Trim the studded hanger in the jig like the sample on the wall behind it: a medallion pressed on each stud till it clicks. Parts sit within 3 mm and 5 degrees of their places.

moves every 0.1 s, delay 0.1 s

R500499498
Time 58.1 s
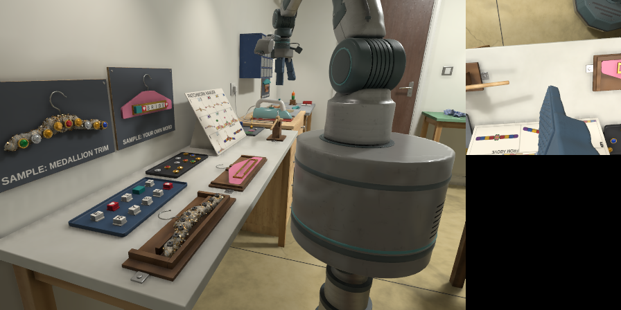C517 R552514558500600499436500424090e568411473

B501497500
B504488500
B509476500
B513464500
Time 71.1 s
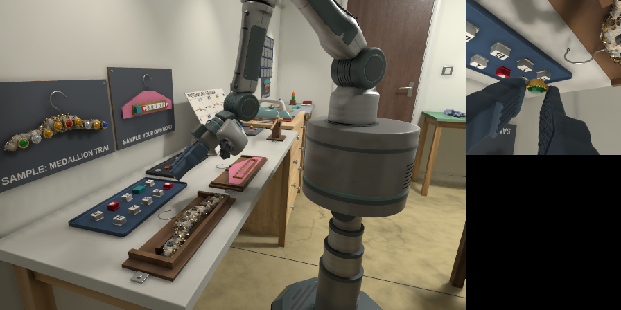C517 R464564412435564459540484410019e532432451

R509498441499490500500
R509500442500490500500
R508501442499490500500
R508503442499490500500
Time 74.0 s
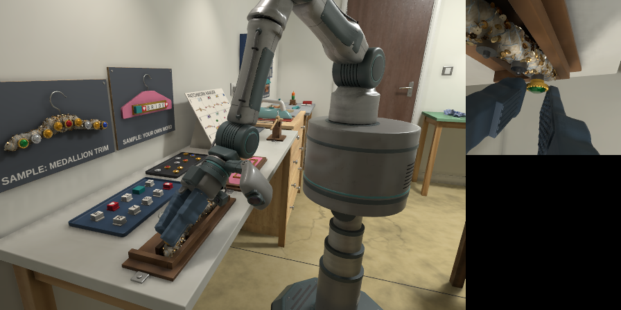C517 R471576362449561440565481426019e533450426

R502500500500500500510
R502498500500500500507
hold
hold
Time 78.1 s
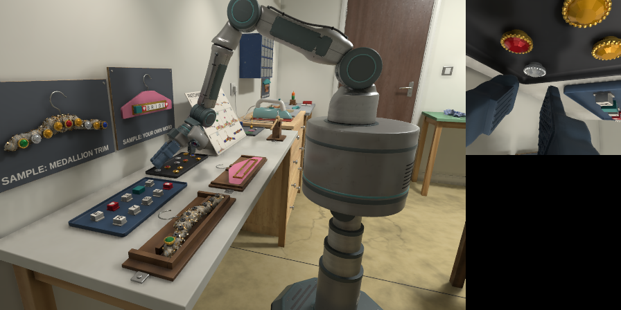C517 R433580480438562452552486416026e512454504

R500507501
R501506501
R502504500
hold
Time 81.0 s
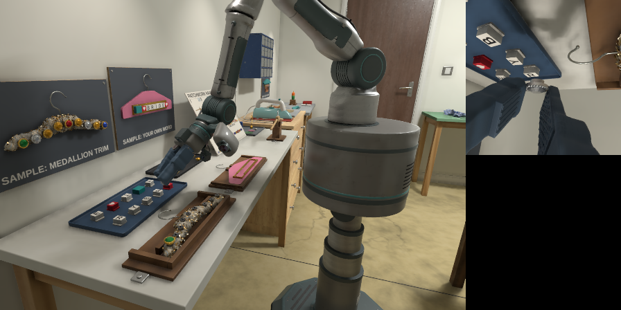C517 R458567409447562443563484424019e524438458

R521500444499496500500
R521502445499497500500
R521505446499497500500
R519506451499497500500
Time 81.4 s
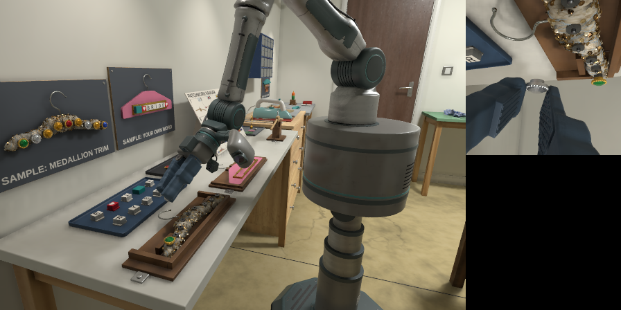C517 R466567387450562440566483427019e529439443

R516508461499497500500
R511508474
R506507487
R503504496500499500500
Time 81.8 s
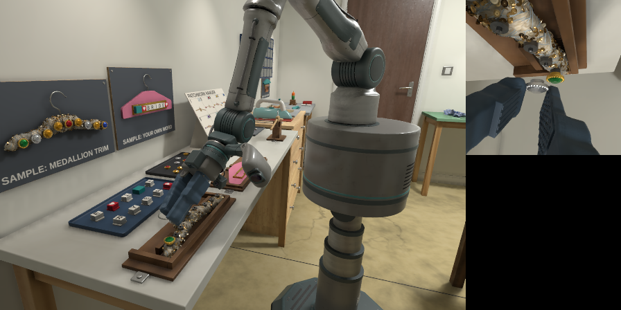C517 R472571370452562438569482430019e533444433

hold
hold
R501498500
hold
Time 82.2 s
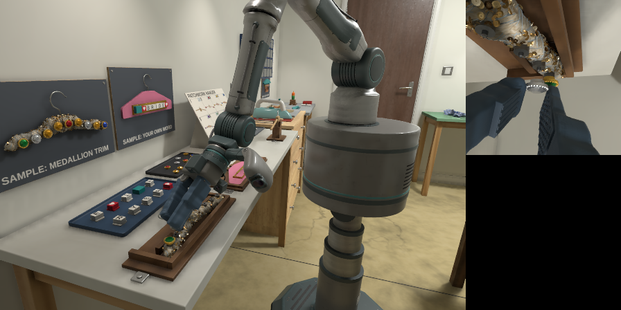C517 R472572369453562437569482430019e532445432

hold
R502501500500500501500
R502504500
R502507500
R501506500
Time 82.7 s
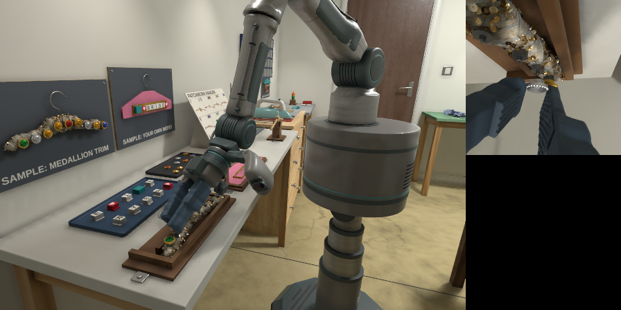C517 R472574369453562437569482430019e532446432

R501506500
R501507500
R502509500
R502513500
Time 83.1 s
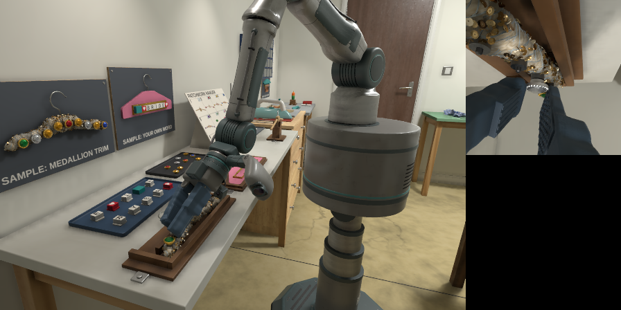C517 R472576369452561437570482430019e531448431

R502514500
hold
hold
R501506500500500499500
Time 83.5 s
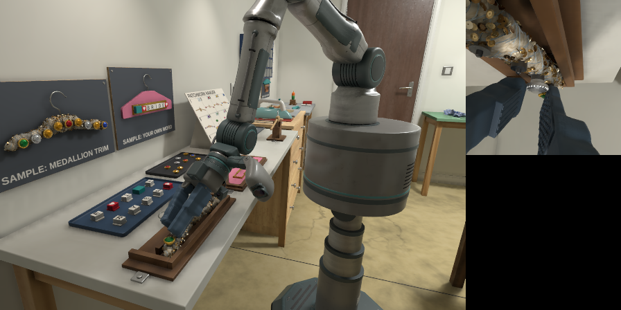C517 R472576369452560437570483430019e531449430

R501500499500500500510
R501498499500500500507
hold
hold
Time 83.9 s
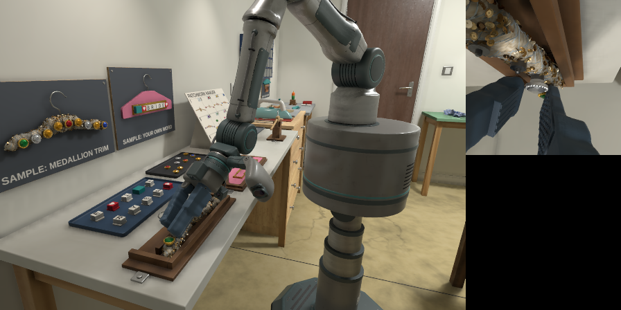C517 R472576368452561437570483430026e531448430

R501496501
R502490501
R502483502
R500480511500501500500
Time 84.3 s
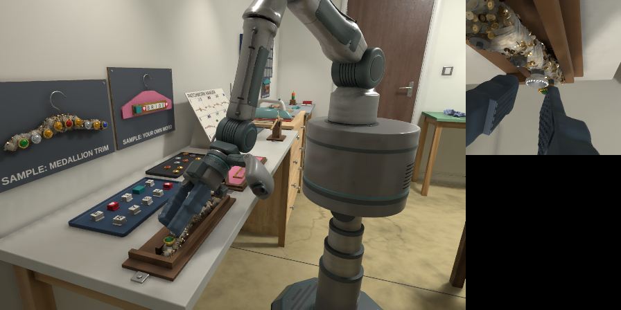C517 R472574368452560437570483430026e532447431

R497482524500503500500
R494486541500505500500
R492490553501506500500
R491493559501506500500
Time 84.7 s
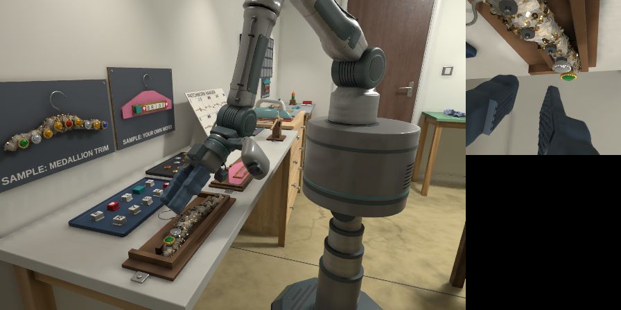C517 R471568380449561439566483427026e532441437

R490495559501506500500
R490498560501506500500
R490498560501506500500
R490499560501506500500
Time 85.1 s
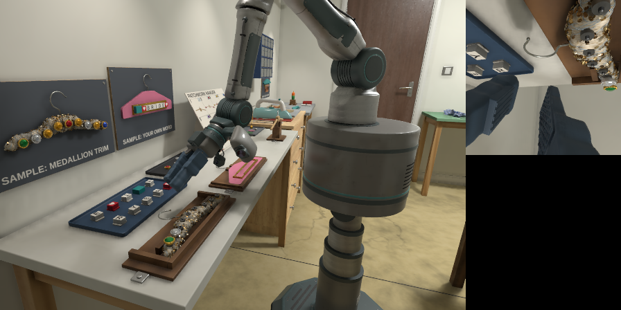C517 R466566404444561444560484422026e528436450

R490500559501507500500
R490502559501507500500
R490502559501507500500
R491503560501507500500
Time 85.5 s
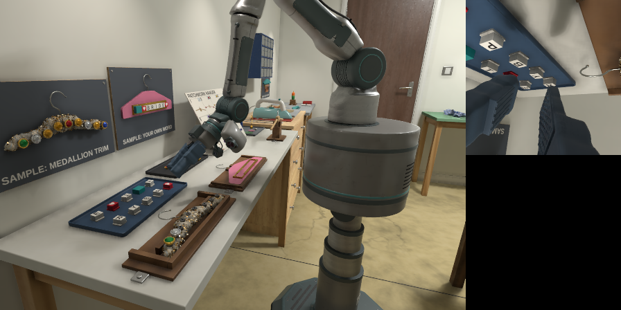C517 R461567428440562450553484417026e524435465

R491503560501506500500
R490504560501506500500
R490505560501507500500
R491507559501507500500
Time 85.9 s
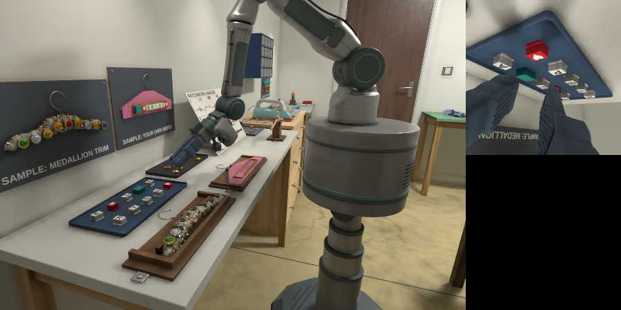C517 R457569453436563455546485412026e521436480

R491508558501506500500
R491510558501506500500
R491513556501507500500
R493515547501506500500
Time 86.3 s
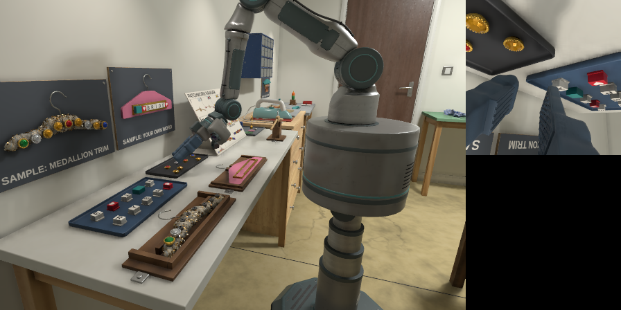C517 R453573477433563462538485409026e519440496

R495515534501504500500
R498512518
R500508508
R501503502501501500500
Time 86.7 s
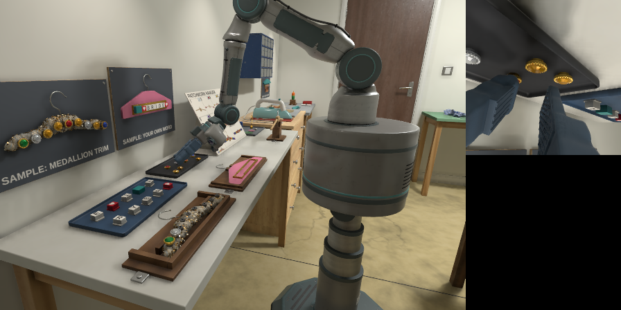C517 R450579489431563465534486407026e517446506

hold
hold
R501501499
R501504498
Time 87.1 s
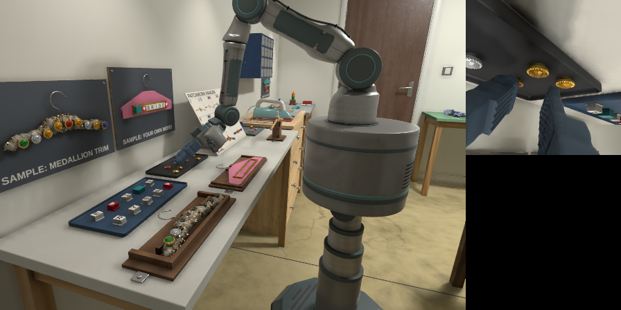C517 R450580489431564466533486407026e516446506

R501507499
R501507500
R501505500
R501502500
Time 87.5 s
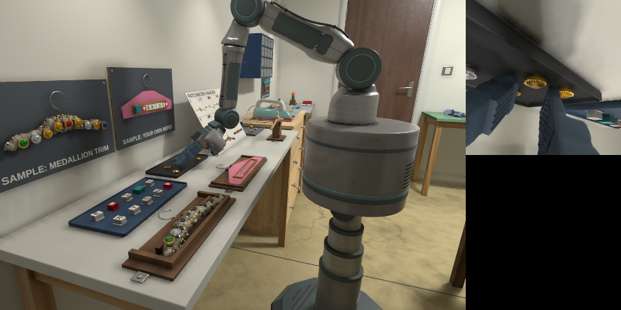C517 R450583489431564466533486407026e515449506

hold
R502499500
R502499500500500500474
hold
hold
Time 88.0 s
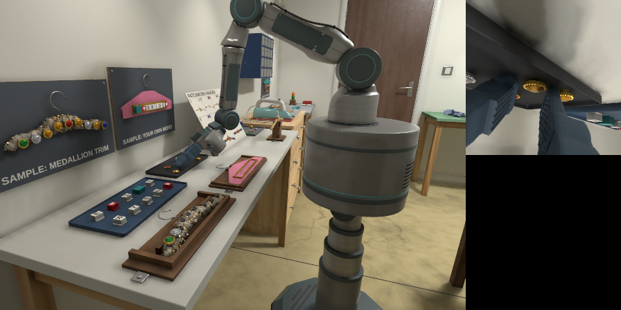C517 R450584489431564466533486407026e514450506

hold
R501497500
R501491500
R502483498
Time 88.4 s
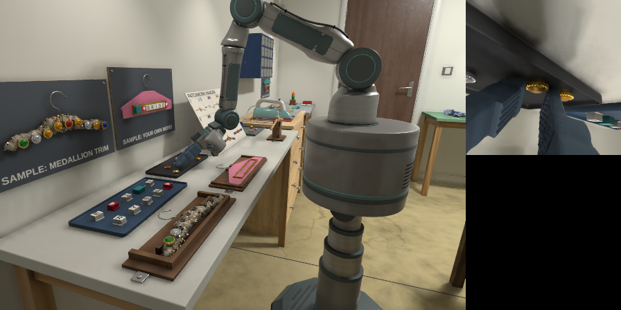C517 R450583489431564466533486407019e515450506

R503478491500499500500
R505476481499497500500
R508478465499495500500
R510481453500493500500
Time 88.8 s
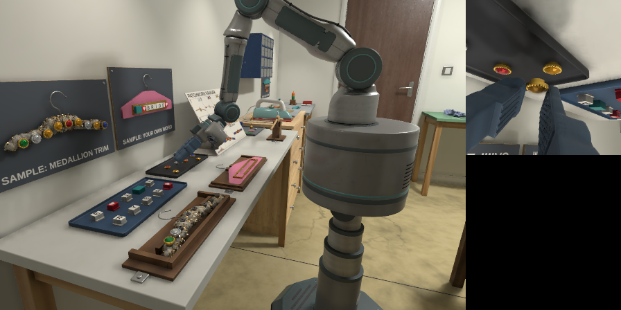C517 R452575483432564464535486408019e518443503

R512485446500492500500
R512488445499492500500
R513490445499492500500
R512491444499492500500
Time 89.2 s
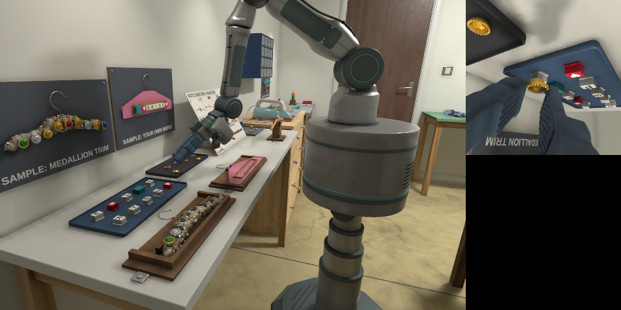C517 R456570462436564457545486412019e520437490

R513492444499492500500
R513494444499492500500
R513494445499492500500
R512495445499492499500
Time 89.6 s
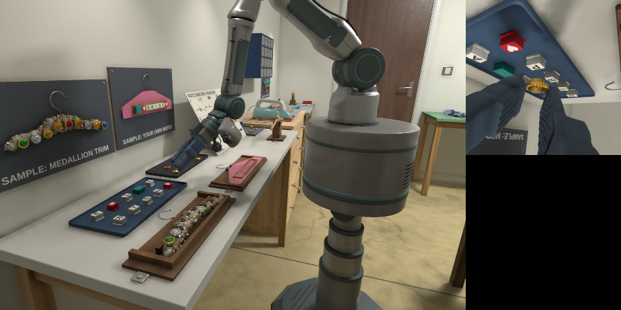C517 R461568439441564450554485417019e522435476

R512496444499492499500
R513497444499492500500
R513498444499492500500
R513498445499491500500
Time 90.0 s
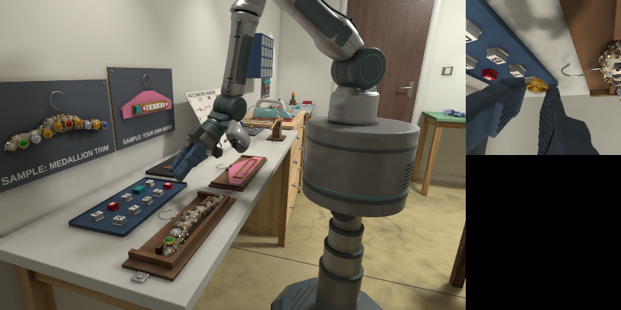C517 R465567416447564444562484423019e525435463

R513500445499491500500
R513501445499492500500
R513503444499492500500
R513504446499492500500
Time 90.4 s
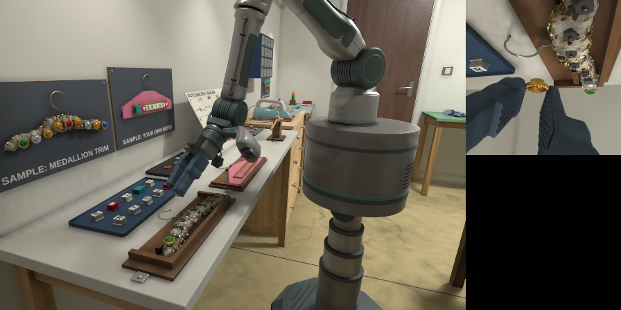C517 R470568394454564438570483431019e528437450

R511506455499494500500
R509509468499495500500
R505507482
R503505492
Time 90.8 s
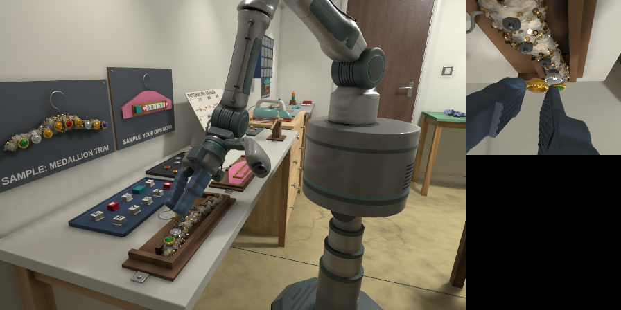C517 R474571377460563434576482437019e530442440

R502502498
hold
hold
hold
R501501501
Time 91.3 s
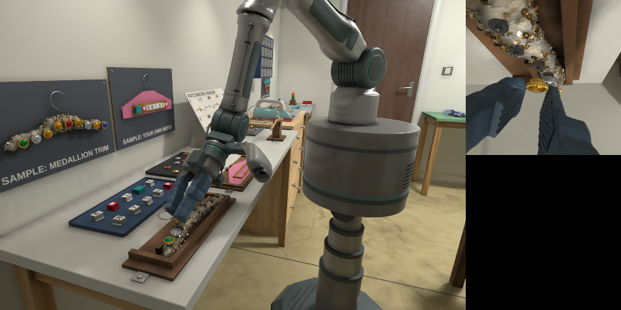C517 R474572376460563433576482438019e529444438

R501504500
R501506500
R501506500
R501506500
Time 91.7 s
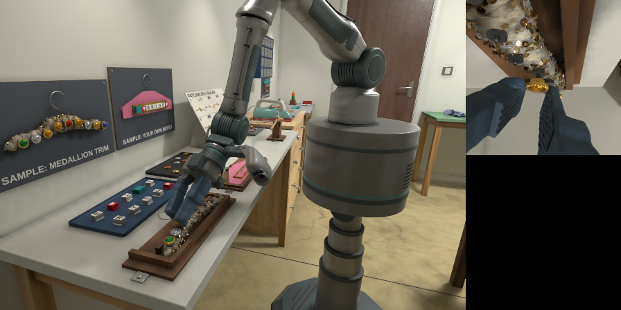C517 R474575376460563433576482437019e529445438

R501507500
R502509500
R502514500500500500500
hold
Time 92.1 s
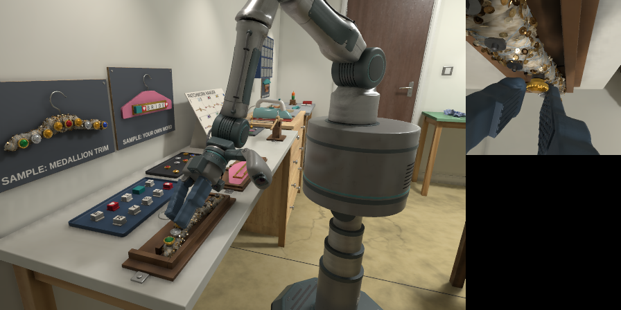C517 R474576376459562433576483438019e528447437

R501514500
hold
hold
R501506501501500499500
R501499501500500500510
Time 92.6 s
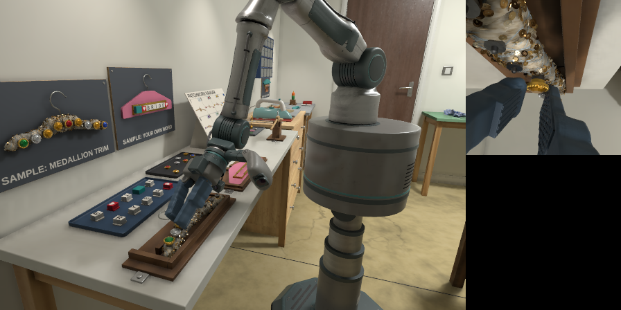C517 R474576376459561432576483438019e527448437

R501498501500500500507
hold
hold
R502497501
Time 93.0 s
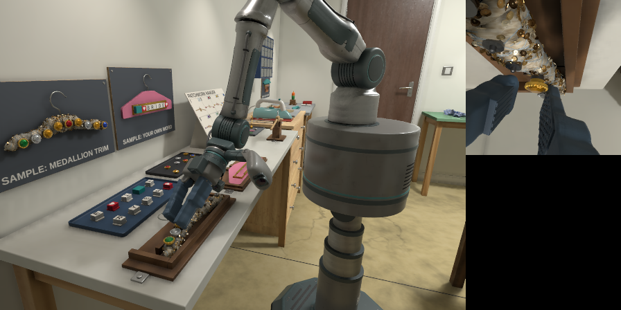C517 R474576376459562432576483438026e528447437

R502491500
R502483501
R499480510500501500500
R496482523500503500500
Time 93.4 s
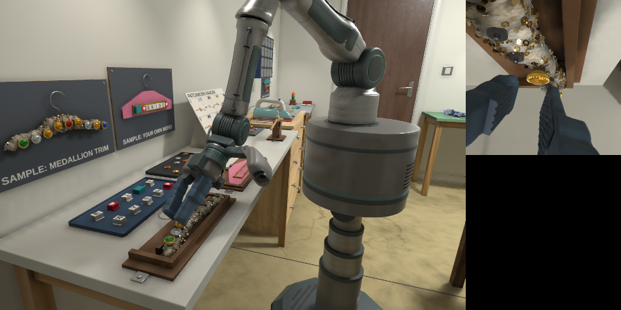C517 R474573376459561433576483438026e529444438

R492487539501504500500
R490491550501505500500
R488494556501506500500
R487497557501506500500
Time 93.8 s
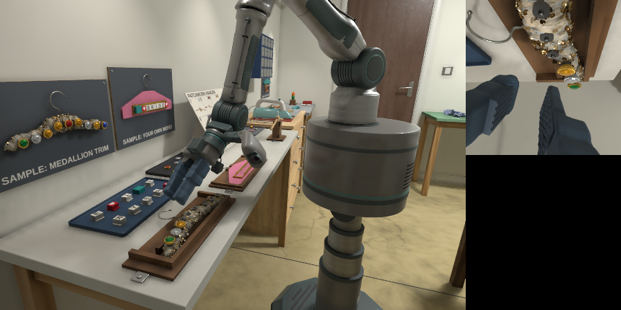C517 R471568390456562435573483434026e528438447

R487498556501506500500
R488500556501506500500
R488500556501506500500
R488501557501507500500
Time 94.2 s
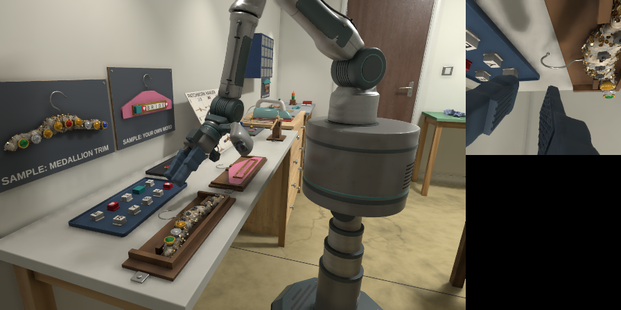C517 R465567413451563439567483428026e524436461

R487502557501507500500
R488504556501506500500
R488505556502506500500
R488505556502506500500
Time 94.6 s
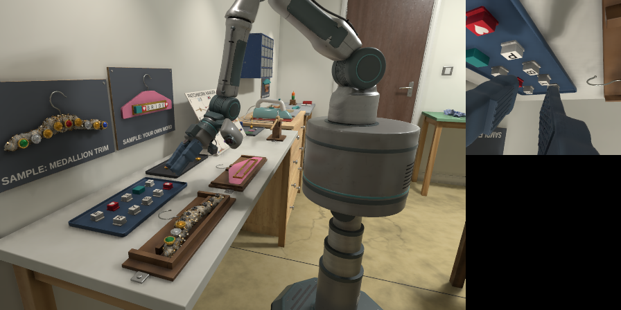C517 R460568436446563444561484422026e521436475

R488506556501507500500
R488508556501507500500
R488510556501506500500
R488512553502506500500
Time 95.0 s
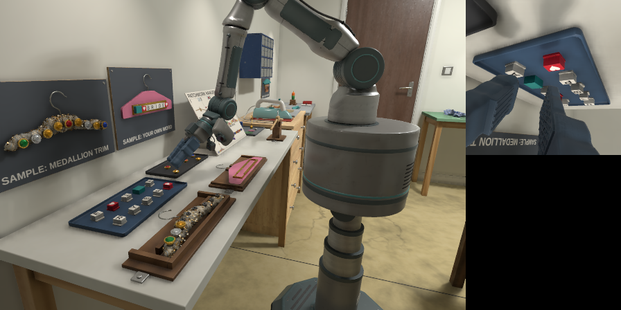C517 R454572459442564450554485417026e519439490

R491514544501505500500
R494515531501504500500
R497512517
R499507507
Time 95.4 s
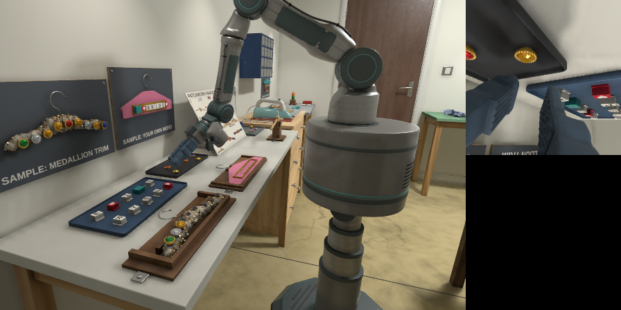C517 R450578477439565455549485414026e516445501

R501502502
hold
hold
hold
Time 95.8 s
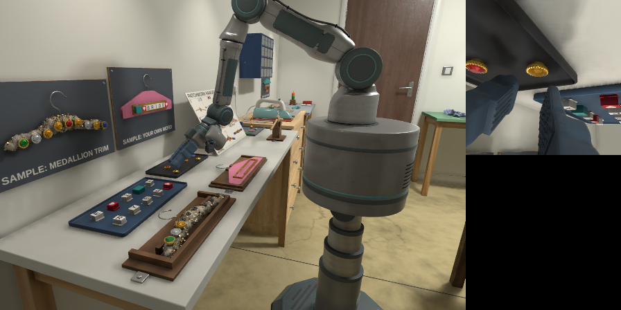C517 R449580479438565455548486413026e515447502

R501502500
R501506500
R501509500
R501507500
R501504500
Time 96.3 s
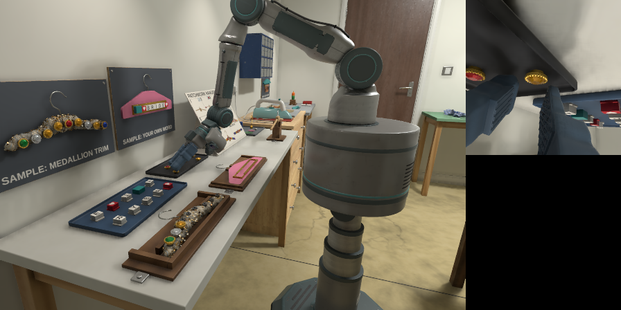C517 R449582479439565455548486413026e514449503

R502502500
hold
hold
hold
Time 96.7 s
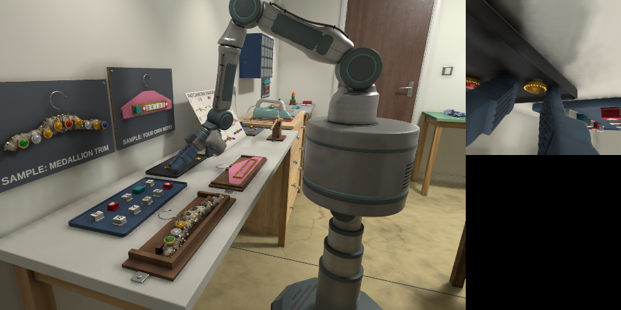C517 R449584479438565455548486413026e513450503

R501498500500500500474
hold
hold
hold
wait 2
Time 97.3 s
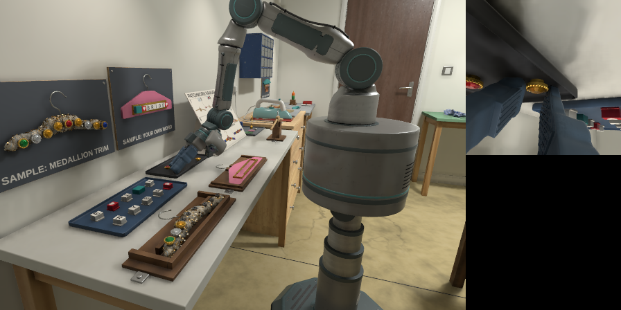C517 R449584479439565456548486413019e513450503

R501495500
R501487500
R503480494
R505476485500498500500
R508477471500496500500
